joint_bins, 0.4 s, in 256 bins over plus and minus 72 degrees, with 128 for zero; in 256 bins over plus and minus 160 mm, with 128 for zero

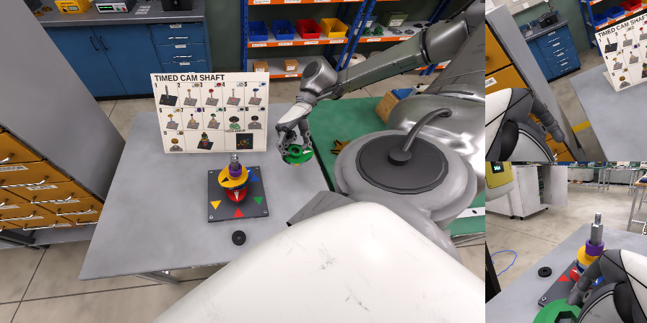R joints 74 105 -116 108 -30 66 98, 310 -403 159, -54 17 -83, 30 95 0, 22, tips 15 24 122, 18 76 123, 7 48 67, -11 47 60. L joints 22 121 -9 133 127 -42 12, 460 333 368, -11 -20 -97, -89 46 1, 34, tips 14 -16 125, 16 -86 126, 7 -47 80, -11 -44 71. Torso joints 723. Base. Head -37 53. Camera 113 -46 613, 48 -36 -80, -61 -79 0

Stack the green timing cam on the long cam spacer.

135 135 137 137 134 117 158 17 128 128 128 128 128 128 128 128 128 128 128 128 128 128 128 128 128 128 128 83 128 128 128 128 128 128 128 128 128 128 128 128 128 128 128 128 128 128
